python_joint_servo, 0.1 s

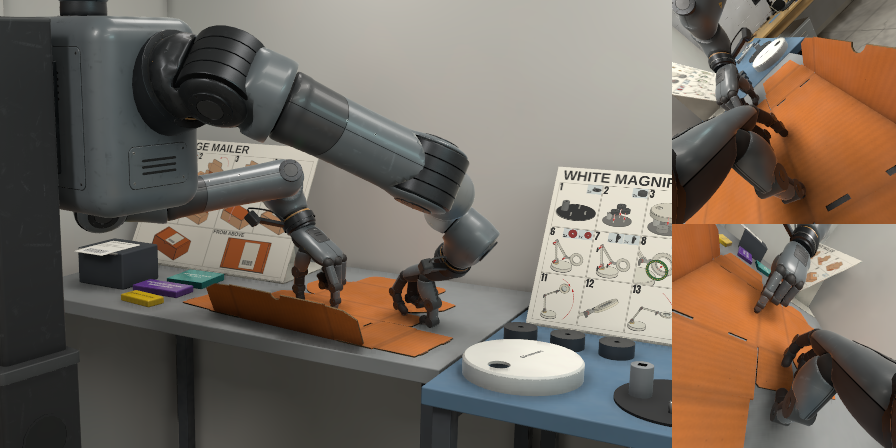R joints 47 47 -61 72 111 -41 -62, 628 -152 4, 8 15 -98, 34 92 17, 18, tips 16 22 108, 26 70 109, 6 44 75, -13 40 67. L joints 34 14 -27 75 59 -78 -59, 578 28 19, 1 0 -100, -1 100 0, 48, tips 17 -3 124, 28 -90 125, 6 -44 75, -13 -40 67. Torso joints 749. Base. Camera -765 -1060 494, 77 61 -19, 62 -79 1
right.servo_j([0.827, 0.818, -1.063, 1.253, 1.932, -0.714, -1.087])
right.gripper.move(0.018)
right.move_thumb(0.016, 0.022, 0.108)
right.move_index(0.026, 0.070, 0.109)
right.move_middle(0.006, 0.044, 0.075)
right.move_ring(-0.013, 0.040, 0.067)
left.servo_j([0.591, 0.241, -0.478, 1.314, 1.029, -1.354, -1.022])
left.gripper.move(0.048)
left.move_thumb(0.017, -0.003, 0.124)
left.move_index(0.028, -0.090, 0.125)
left.move_middle(0.006, -0.044, 0.075)
left.move_ring(-0.013, -0.040, 0.067)
torso.move(0.749)
base.move(0.000, 0.000, 0.000)

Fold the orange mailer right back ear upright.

right.servo_j([0.824, 0.807, -1.062, 1.245, 1.934, -0.711, -1.092])
right.move_thumb(0.017, 0.022, 0.108)
left.servo_j([0.594, 0.240, -0.480, 1.307, 1.028, -1.352, -1.023])
left.move_index(0.027, -0.091, 0.125)
left.move_ring(-0.013, -0.040, 0.066)
